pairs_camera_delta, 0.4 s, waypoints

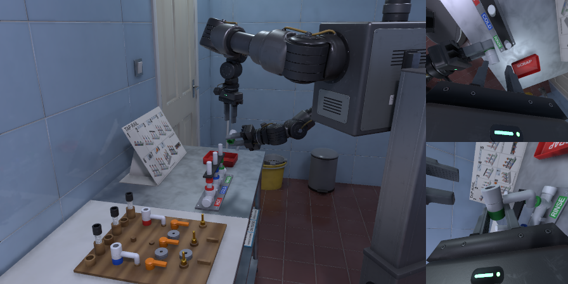R 75 -7 1444, -86 11 50, 44 66 61, 31. L 74 -98 1446, 0 94 33, -56 -28 78, 37. Camera 682, -1 -94 -33

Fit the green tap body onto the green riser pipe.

R: position x=+10 y=-7 z=+4 rotation rx=+18.2 ry=-2.4 rz=-5.5 grip=-31 | L: position x=+17 y=-4 z=-12 rotation rx=+0.0 ry=-17.9 rz=-6.2
